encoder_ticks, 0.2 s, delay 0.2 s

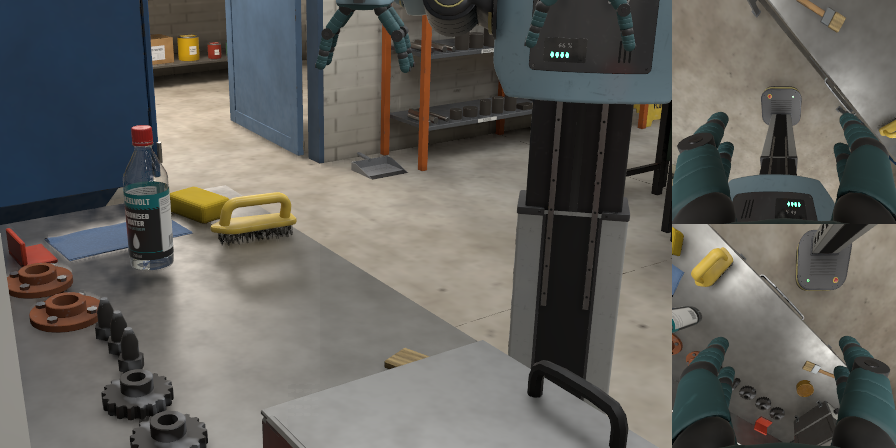R joints 30 114 -5 129 -57 97 124, 304 -341 1250, 0 0 -100, 0 100 0, 112, tips 19 -66 131, 19 66 131, -19 66 131, -19 -66 131. L joints 137 13 -101 95 -44 88 -13, 348 -26 1301, 0 0 -100, 0 -100 0, 112, tips 19 66 131, 19 -66 131, -19 -66 131, -19 66 131. Torso joints 825. Camera 1670 -53 1497, -91 -22 -35, -24 97 0
2392,3344,1992,3520,1405,3146,3456,112,19,-66,131,19,66,131,-19,66,131,-19,-66,131,3612,2191,902,3129,1547,3051,1902,112,19,66,131,19,-66,131,-19,-66,131,-19,66,131,825

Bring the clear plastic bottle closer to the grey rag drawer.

2395,3344,1988,3522,1403,3144,3456,112,19,-66,131,19,66,131,-19,66,131,-19,-66,131,3611,2191,902,3130,1546,3051,1903,112,19,66,131,19,-66,131,-19,-66,131,-19,66,131,783
